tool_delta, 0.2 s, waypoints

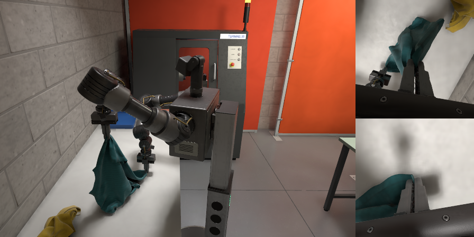R -193 918 1302, -1 100 0, 99 1 -14, 2. L -332 522 1014, 0 100 0, -100 0 -1, 4. Base. Camera 934, 0 39 92, 100 -1 0

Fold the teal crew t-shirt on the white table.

R514494455500500499498 L500501494500500500501 B500500500
